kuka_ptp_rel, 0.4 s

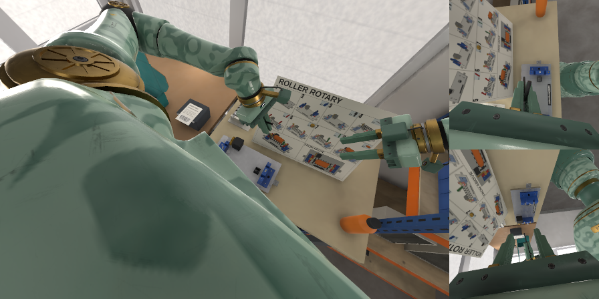R joints 64 18 -59 78 -117 107 78, 447 -2 288, -33 57 -75, -87 -50 0, 41. L joints 65 69 -82 134 -131 66 -36, 356 191 250, 26 -41 -87, -96 -14 -22, 4. Torso joints 494. Base. Head 50 62. Camera 66 50 663, 30 36 -88, 77 -64 0

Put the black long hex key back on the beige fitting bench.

R: PTP_REL {A1 -0.34, A2 -0.94, A3 -0.28, A4 -0.85, A5 -0.31, A6 -0.71, A7 0.08}
L: PTP_REL {A1 -1.28, A2 -5.43, A3 -3.02, A4 -4.65, A5 -3.64, A6 -12.40, A7 -23.18}
L: GRIP(0.0)
